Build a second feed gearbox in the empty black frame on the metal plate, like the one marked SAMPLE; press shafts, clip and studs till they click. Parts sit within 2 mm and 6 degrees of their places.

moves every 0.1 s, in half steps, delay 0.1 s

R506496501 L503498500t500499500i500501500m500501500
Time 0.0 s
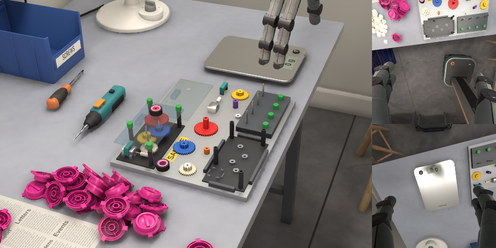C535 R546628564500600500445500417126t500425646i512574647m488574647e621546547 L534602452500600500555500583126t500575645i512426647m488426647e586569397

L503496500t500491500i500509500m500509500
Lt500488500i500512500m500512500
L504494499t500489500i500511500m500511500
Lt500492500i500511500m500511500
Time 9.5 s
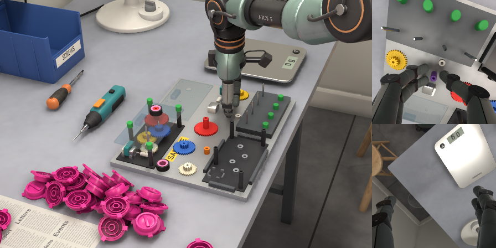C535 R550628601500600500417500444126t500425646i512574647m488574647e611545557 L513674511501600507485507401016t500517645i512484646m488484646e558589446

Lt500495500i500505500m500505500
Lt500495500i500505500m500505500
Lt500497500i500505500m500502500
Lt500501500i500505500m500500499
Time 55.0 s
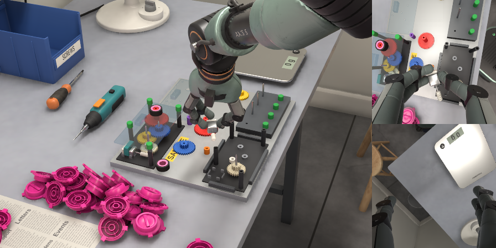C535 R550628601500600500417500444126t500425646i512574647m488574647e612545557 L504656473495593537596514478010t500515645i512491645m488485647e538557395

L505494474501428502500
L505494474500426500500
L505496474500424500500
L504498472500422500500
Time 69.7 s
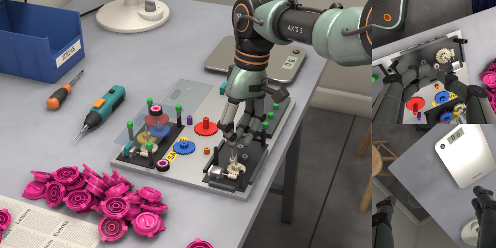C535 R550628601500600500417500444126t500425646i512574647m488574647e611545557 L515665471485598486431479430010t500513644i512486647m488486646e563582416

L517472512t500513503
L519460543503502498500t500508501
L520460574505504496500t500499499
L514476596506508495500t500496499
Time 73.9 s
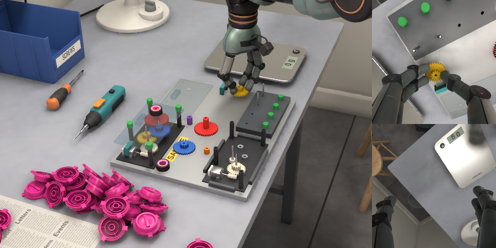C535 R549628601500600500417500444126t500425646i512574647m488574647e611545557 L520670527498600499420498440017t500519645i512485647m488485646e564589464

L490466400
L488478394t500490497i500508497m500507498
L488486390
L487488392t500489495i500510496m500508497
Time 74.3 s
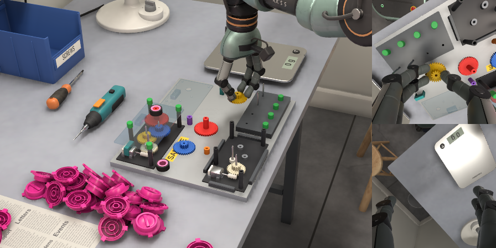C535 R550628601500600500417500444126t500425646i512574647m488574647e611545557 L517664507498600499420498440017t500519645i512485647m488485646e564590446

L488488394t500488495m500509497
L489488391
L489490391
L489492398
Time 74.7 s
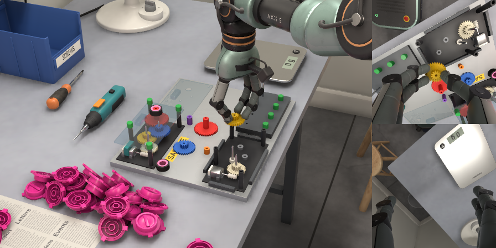C535 R550628601500600500417500444126t500425646i512574647m488574647e611545557 L515662485498600499420498440017t500519645i512485647m488485646e558584423

L492498416
L495504444
L499504468
L500502487
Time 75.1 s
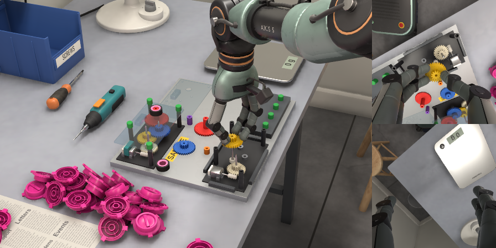C535 R550628601500600500417500444126t500425646i512574647m488574647e611545557 L512662469498600499420498440017t500519645i512485647m488485646e551574407

hold
hold
hold
hold
L504498502500500503500
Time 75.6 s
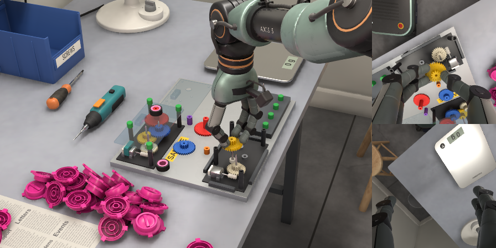C535 R550628601500600500417500444126t500425646i512574647m488574647e612545557 L512662469498600499420498440017t500519645i512485647m488485646e551573406

L508498504500500507500
hold
L506500501500500503500
L502504499
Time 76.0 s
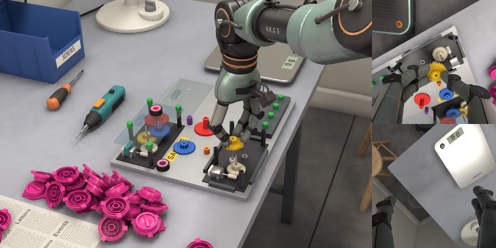C535 R550628601500600500417500444126t500425646i512574647m488574647e612545557 L513662469495600499420496440017t500519645i512485647m488485646e553574406

L502508499
L502510499
L503514500
L503520500
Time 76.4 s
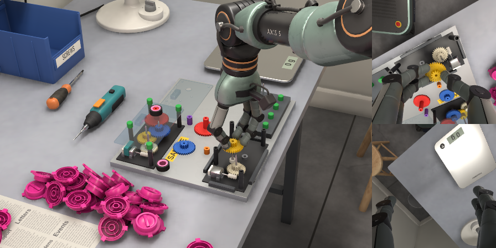C535 R550628601500600500417500444126t500425646i512574647m488574647e612545557 L513664469495600499420495440017t500519645i512485647m488485646e554575407

L502526499
L502526499
L503522500
L503512500
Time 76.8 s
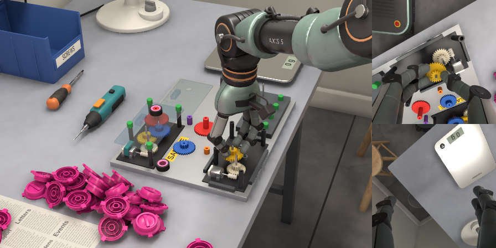C535 R550628601500600500417500444126t500425646i512574647m488574647e611545557 L513669469495600499420495440017t500519645i512485647m488485646e556577410

hold
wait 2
Lt500489496i500509497m500508497
Lt500493498i500504498m500503498
L502486499t500499500i500498500m500498500
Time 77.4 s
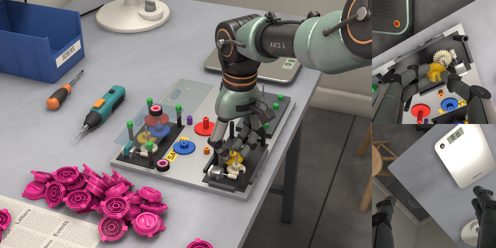C535 R550628601500600500417500444126t500425646i512574647m488574647e611545557 L513671469495600499420495440017t500519645i512485647m488485646e556578411

L502468499t500501500i500496500m500496500
L505446506500502500500i500496500
L508428517499508498500
L515434541499518496500
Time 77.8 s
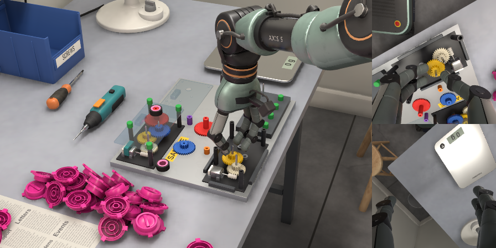C535 R550628601500600500417500444126t500425646i512574647m488574647e611545557 L513665470495600499420495441020t500520645i512482647m488482646e555576408

L524460569498532494500
L531486592498540491500
L533504598496542491500
L533512598496542491500
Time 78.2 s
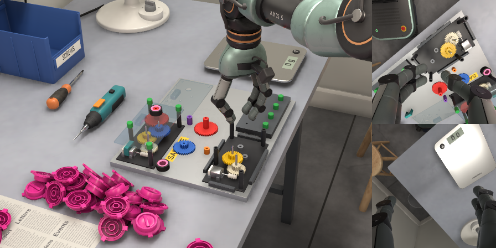C535 R550628601500600500417500444126t500425646i512574647m488574647e612545557 L517657482499600498409498458022t500520645i512481647m488481646e557581416

L533514598496544491500
L531514592494542492500
L532514593495542494500
L530510580495536496500
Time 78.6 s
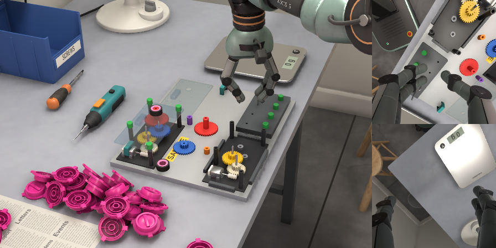C535 R550628601500600500417500444126t500425646i512574647m488574647e611545557 L524660502505600494401504487022t500520645i512481647m488481646e565589440

L524508562495530496500
L514504539498518497500
L506500518500508500500
L502498503
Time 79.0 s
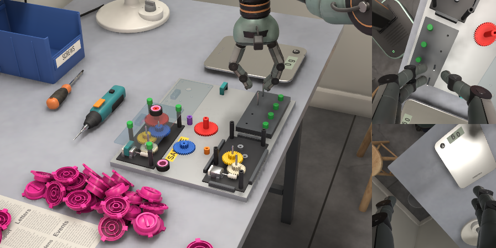C535 R550628601500600500417500444126t500425646i512574647m488574647e611545557 L528662516506599490401507508022t500520645i512481647m488481646e569590456

hold
L503500498500500500500
hold
hold
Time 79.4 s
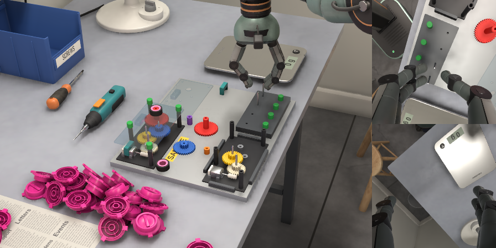C535 R550628601500600500417500444126t500425646i512574647m488574647e611545557 L528662516506599490401506509022t500520645i512481647m488481646e569590457

L502512499t500495500i500505500m500504500
L502526499
L502530499m500504500
L502524499t500497499i500502499
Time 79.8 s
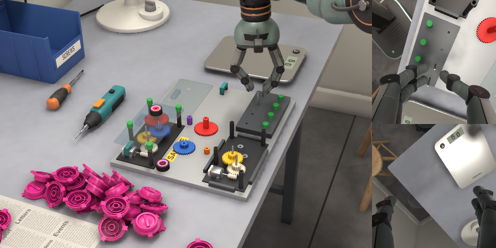C535 R550628601500600500417500444126t500425646i512574647m488574647e611545557 L528665516506599490401507509016t500517645i512484647m488483646e569590457

L502512499t500499500i500501500
L502504499t500497499i500503499m500502499
Lt500493497i500505498m500505498
Lt500501500i500500501m500500501
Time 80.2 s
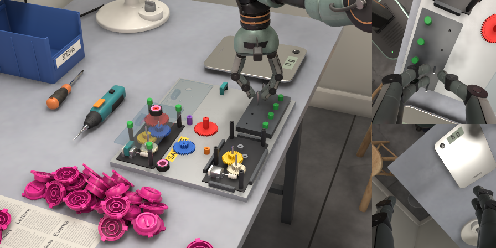C535 R550628601500600500417500444126t500425646i512574647m488574647e611545557 L528669516506599490401507509011t500514645i512486646m488486646e568590458

Lt500499501i500502501m500502501
Lt500500502i500502501m500502501
Lt500498501i500505500m500505500
Lt500496500i500505500m500505500
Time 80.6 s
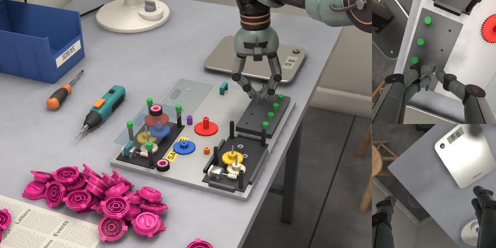C535 R550628601500600500417500444126t500425646i512574647m488574647e611545557 L528669516506599490401507509005t500512645i512490646m488489646e568590458

Lt500496500i500505500m500505500
Lt500496500i500504500m500505500
Lt500499500i500501500m500501500
Lt500498499i500502499m500501499
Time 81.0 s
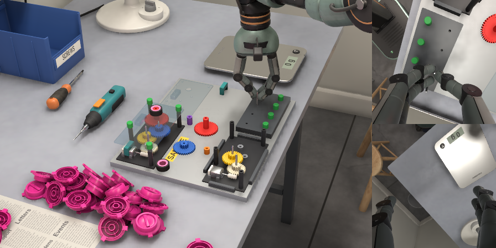C535 R550628601500600500417500444126t500425646i512574647m488574647e611545557 L528669516506599490401507509000t500508646i512493647m488494647e568590458

L502494499
L502478499t500497498i500504498m500502499
L501464494500502500500t500497499
L495460466500516500500
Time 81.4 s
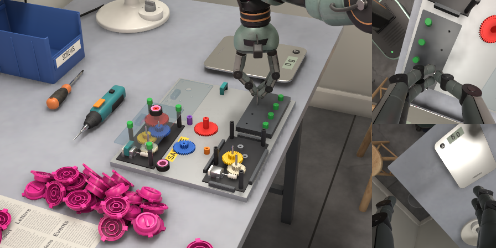C535 R550628601500600500417500444126t500425646i512574647m488574647e611545557 L528666516506599490401506509000t500507645i512494647m488495646e569590457

L490468433500530500500
L486484411500540500500
L483498403500544500500
L480506400500546500500
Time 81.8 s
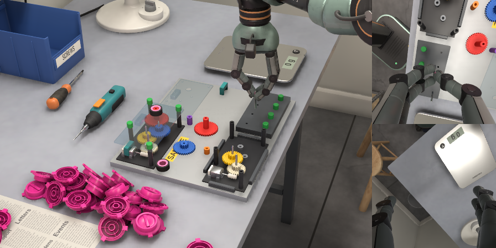C535 R550628601500600500417500444126t500425646i512574647m488574647e611545557 L526661502503599489405506531000t500507645i512494647m488496646e568590446

L481508404500544500500
L484508408499544498500
L484510412500542500500
L489512431500532500500
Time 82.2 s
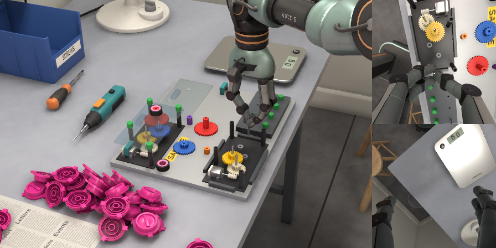C535 R550628601500600500417500444126t500425646i512574647m488574647e611545557 L521663483500599488419507559000t500507645i512494647m488496646e564586427

L493512450500522500500
L497508475500510500500
L502504489498504501500
hold
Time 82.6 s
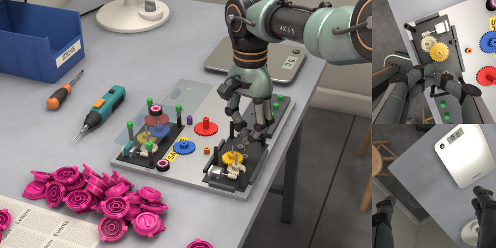C535 R550628601500600500417500444126t500425646i512574647m488574647e611545557 L519666474499599489428507569000t500507645i512494647m488496646e561582417

hold
hold
hold
L502500499504500502500
L502500499505500504500
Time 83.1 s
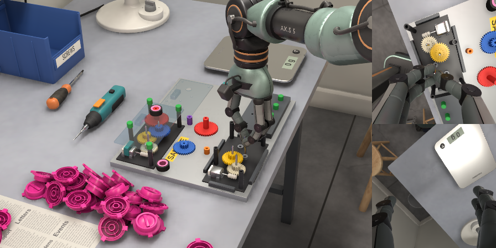C535 R550628601500600500417500444126t500425646i512574647m488574647e611545557 L520666474498599488428507569000t500507645i512494647m488496646e562582417

L503502498
L503504498
L502506499
L501506502
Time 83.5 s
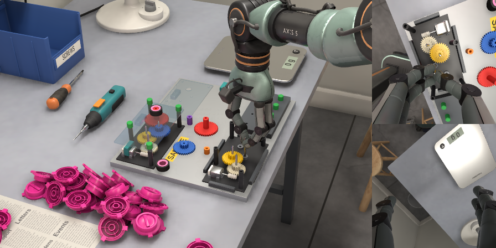C535 R550628601500600500417500444126t500425646i512574647m488574647e611545557 L520667473497599490428505570000t500507645i512494647m488496646e562582416

hold
hold
hold
L503500498
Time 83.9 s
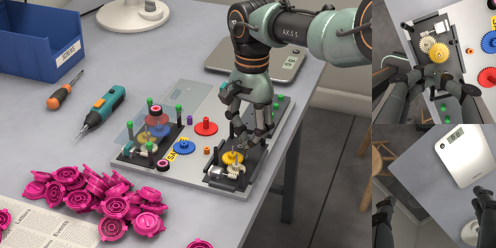C535 R550628601500600500417500444126t500425646i512574647m488574647e611545557 L520668474497599490428505570000t500507645i512494647m488496646e562582417

hold
hold
L503500500
hold
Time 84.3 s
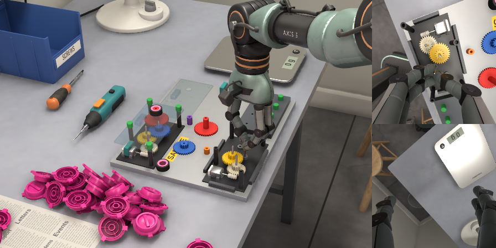C535 R550628601500600500417500444126t500425646i512574647m488574647e611545557 L520668474497599490428505570000t500507645i512494647m488496646e562582417

hold
Lt500498499i500503499
Lt500499500i500501500
Lt500501500i500499500m500499500
L502496499t500502500i500498500m500498500
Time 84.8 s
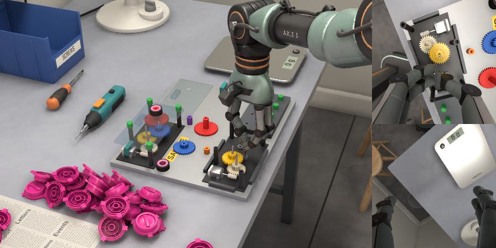C535 R550628601500600500417500444126t500425646i512574647m488574647e611545557 L520668474497599490428505570000t500507645i512494647m488496646e562582417

Lt500503500i500497500m500496500
Lt500504500i500496500m500495500
Lt500505500i500494500m500493501
Lt500504500
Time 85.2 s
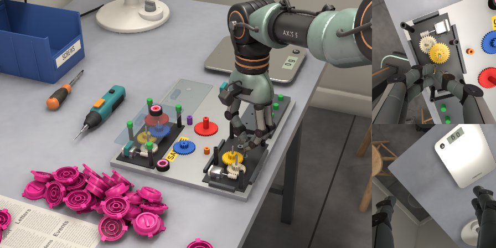C535 R550628601500600500417500444126t500425646i512574647m488574647e611545557 L520668474497599490428505570002t500511645i512491647m488493645e562582417

Lt500503500m500496501
hold
Lm500498500
L503482498504494502500
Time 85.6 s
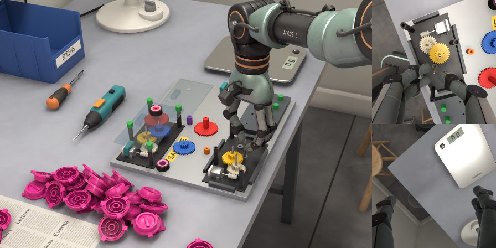C535 R550628601500600500417500444126t500425646i512574647m488574647e611545557 L520668474497599490428505570011t500515645i512486647m488487646e562582417

L506464495508486504500
L510464490518470511500
L518478487526452518500
L518494487524450519500
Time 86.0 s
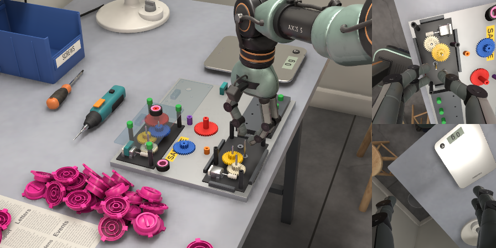C535 R549628601500600500417500444126t500425646i512574647m488574647e611545557 L521663473492600498419495558012t500515645i512486647m488486646e562579410

L514506489520458517500
L509508496511476512500
L506504498
L503500500501498502500
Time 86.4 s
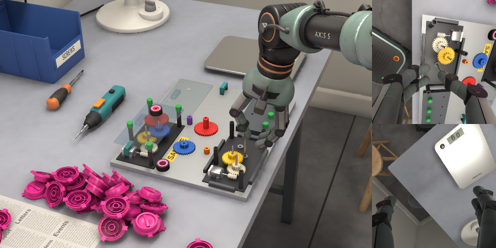C535 R550628601500600500417500444126t500425646i512574647m488574647e611545557 L523663471482598507408480535012t500515645i512486647m488486646e568575403

hold
hold
hold
L502504499
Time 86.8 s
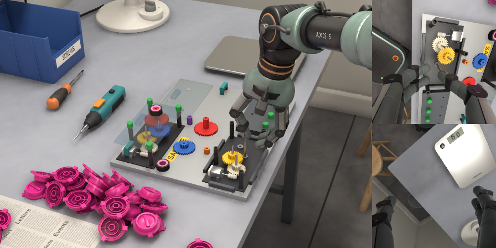C535 R550628601500600500417500444126t500425646i512574647m488574647e611545557 L523664471481598507408480534012t500515645i512486647m488486646e569575403

L500512497
L497514500
L497514500
L499514498
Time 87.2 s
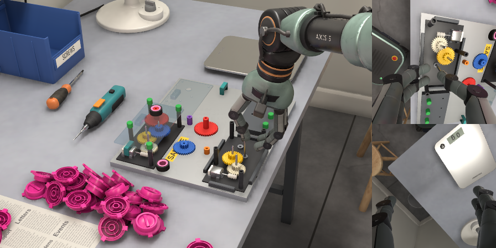C535 R550628601500600500417500444126t500425646i512574647m488574647e611545557 L522665471481598507408479534011t500514644i512486647m488486646e569575404

Lt500502502
hold
L504512495t500503503
L505508494t500507503i500497500m500497500
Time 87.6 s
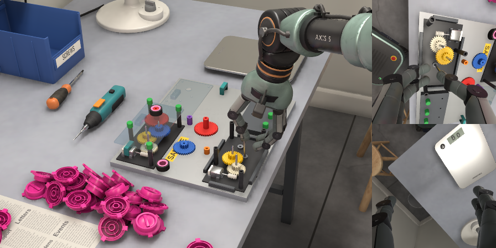C535 R550628601500600500417500444126t500425646i512574647m488574647e611545557 L522665472480598508408479534010t500513644i512486647m488486646e569575404

L511490492t500508503
L513470490499492496500t500508502
L499462498500468493500t500504501
L479470506497442490500t500499499
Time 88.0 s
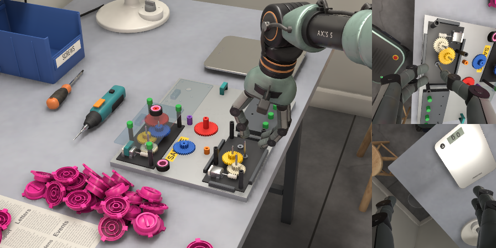C535 R550628601500600500417500444126t500425646i512574647m488574647e611545557 L523662470482598506407481530020t500521647i512483647m488483646e569574402

L465486513498426487500t500497499
L458500514499422486500
L456508515502424486500
L454512515505424486500
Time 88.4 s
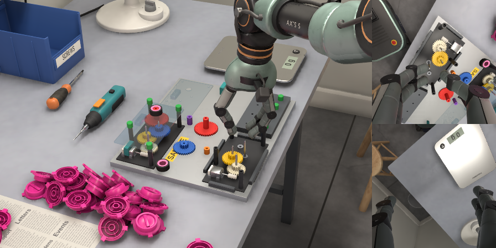C535 R550628601500600500417500444126t500425646i512574647m488574647e611545557 L516660473490599498402490481018t500519646i512483647m488483646e559576407

L454514515506422488500
L454516515507422490500
L455518513510422490500
L457522512511426492500
